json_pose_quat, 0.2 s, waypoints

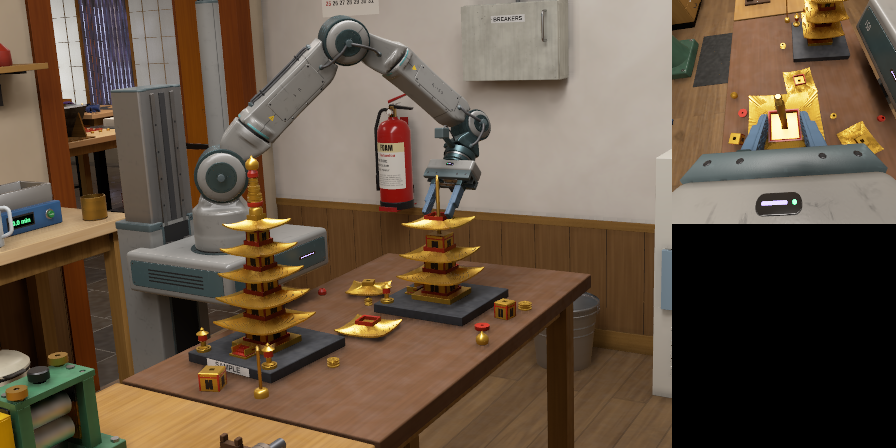R 450 239 212, -2 -71 -71, -100 2 0, 45. Base. Camera 1373 -1442 631, -56 80 -22, 82 57 -6
{"arm": {"position": [0.450, 0.239, 0.212], "rotation": [0.274, 0.645, -0.661, 0.269], "gripper": 0.045}, "base": [0.000, 0.000, 0.000]}

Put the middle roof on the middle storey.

{"arm": {"position": [0.450, 0.239, 0.191], "rotation": [0.273, 0.646, -0.661, 0.268], "gripper": 0.035}}
